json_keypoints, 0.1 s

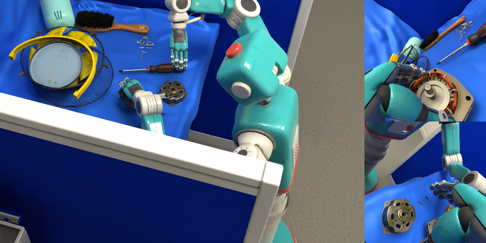R 334 -179 130, -3 -3 -100, -33 94 -1, 63, tips 10 -18 75, 14 79 76, 2 80 77, -9 80 74, -19 77 60. L 442 -67 54, 18 -36 -92, -70 61 -37, 59, tips 10 4 82, 14 -60 84, 1 -70 83, -9 -68 80, -19 -76 62. Camera 67 981 1457, 12 -57 -81, -96 -27 4
{"right": {"points": [337.3, -176.1, 250.4, 347.9, -218.4, 131.1, 320.1, -139.8, 129.9], "thumb": [9.7, -18.0, 75.3], "index": [13.8, 79.3, 76.4], "middle": [2.2, 80.1, 77.0], "ring": [-8.7, 80.2, 73.9], "little": [-18.7, 77.2, 60.5]}, "left": {"points": [420.2, -24.0, 163.6, 414.2, -43.0, 38.9, 469.5, -90.8, 68.4], "thumb": [10.1, 3.8, 82.4], "index": [13.9, -60.3, 83.6], "middle": [1.5, -69.6, 82.7], "ring": [-9.4, -67.7, 80.2], "little": [-18.9, -76.0, 62.2]}}

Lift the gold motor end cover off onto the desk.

{"right": {"points": [337.5, -176.2, 250.4, 348.0, -218.5, 131.1, 320.2, -139.9, 129.8], "thumb": [9.9, -18.8, 75.3], "little": [-18.5, 76.8, 60.8]}, "left": {"points": [414.5, -26.9, 163.3, 417.7, -48.7, 41.1, 462.0, -87.8, 66.1], "thumb": [9.1, -21.2, 83.4], "index": [13.5, -51.6, 84.0], "middle": [3.5, -55.6, 82.7], "ring": [-7.4, -63.7, 81.2], "little": [-18.8, -76.2, 62.0]}}
